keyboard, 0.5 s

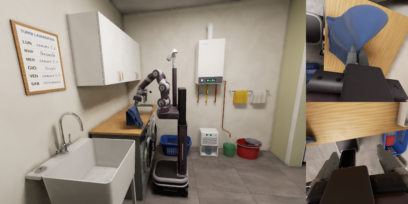R -122 360 1900, 0 100 0, 15 0 99, 94. L -219 358 1556, -32 94 -13, -94 -30 12, 7. Base. Camera 1484, -1 19 98, 100 3 0

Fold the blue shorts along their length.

L> d30 r51 s8 i1 j6 x3
